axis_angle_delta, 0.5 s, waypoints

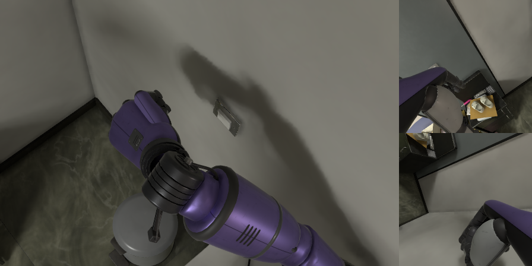R 541 -793 1268, 7 -58 -81, 96 27 -11, 0, tips 37 77 141, 30 84 218, 11 76 130, -17 70 116, -39 68 105. L 660 -72 1358, 0 0 -100, -100 0 0, 168, tips 26 19 216, 37 -182 218, 7 -183 219, -22 -184 213, -49 -181 180. Camera 210 -501 2485, 21 -28 -94, -65 -76 8

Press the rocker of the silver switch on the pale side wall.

right position: -4.9 -6.7 1.7; rotation: -0.91 0.24 0.34 26.3; thumb: 0.0 0.0 0.0; index: 0.0 0.0 0.0; middle: 0.0 0.0 0.0; ring: 0.0 0.0 0.0; little: 0.0 0.0 0.0
left position: -0.1 0.0 -0.1; rotation: -0.59 -0.80 0.11 0.1
